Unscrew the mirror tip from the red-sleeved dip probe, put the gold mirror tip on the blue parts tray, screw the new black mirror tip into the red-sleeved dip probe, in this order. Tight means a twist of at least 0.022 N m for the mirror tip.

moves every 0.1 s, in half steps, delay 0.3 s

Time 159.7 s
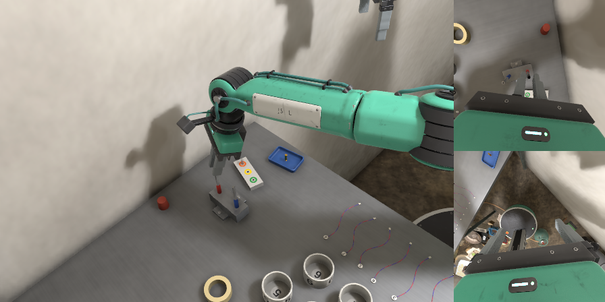C548 R565634458501600499493501600110e618560534 L473678398474596487457500590015e568613357

hold
hold
hold
L504498500500516500500
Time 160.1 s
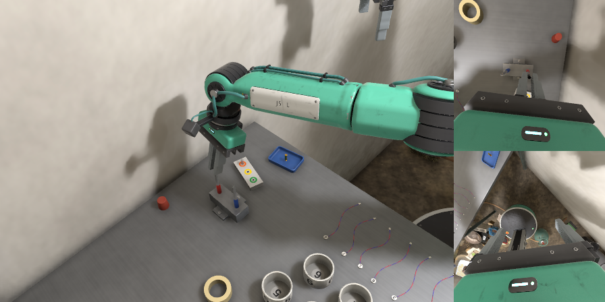C548 R566634458501600499493501600110e618560534 L473678398477596483441500581006e569616363

L504498500500540500500
L504496500499570502500e490476433
L504496500500596500500
L504496500500608500500e493500434
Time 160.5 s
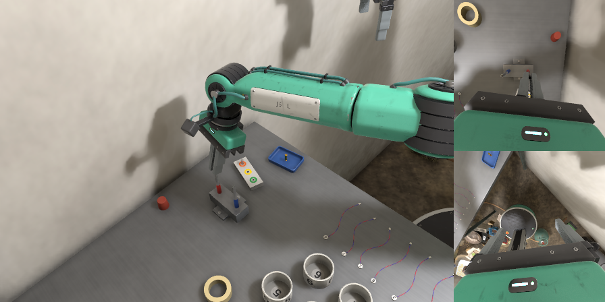C548 R566634458501600499493501600110e618560534 L473678398474596486454500589005e568615358

L504496500499608502500
L504496500499606502500
L504496500499602502500
L503496499499596502500e500532526
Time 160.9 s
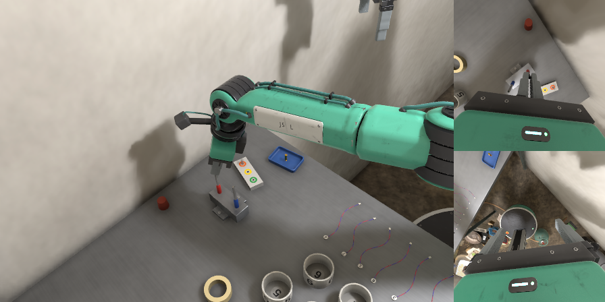C548 R565634458501600499493501600110e618560534 L473679398472596506520500598005e566612345

L503496497499580502500
L505498498499558502500
L505498498499530502500
hold
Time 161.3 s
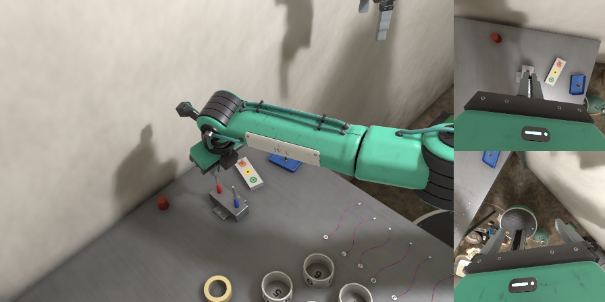C548 R565634458501600499493501600110e618559534 L473679398484596524582499558005e566618342

hold
hold
L503498497500500500510
hold
